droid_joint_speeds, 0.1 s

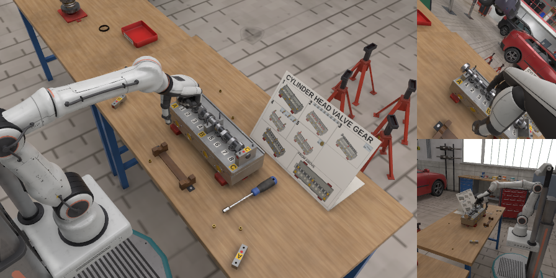R joints 3 -19 119 -5 51 -28, 519 18 200, 0 -1 -100, 99 13 0, 65, tips 22 8 177, 21 125 178, 9 62 105, -14 57 94, -30 55 85. Torso joints 377. Base. Camera -43 -783 1178, 43 49 -76, 75 -66 0

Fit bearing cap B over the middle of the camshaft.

[-0.68, -0.02, 0.12, -0.49, -0.19, 0.90, 0.53, 0.000, 0.000, 0.000, 0.000, 0.000, 0.000, 0.000, 0.000, 0.000, 0.000, 0.000, 0.000, 0.000, 0.000, 0.000, 0.000, 0.000, 0.000, 0.00]
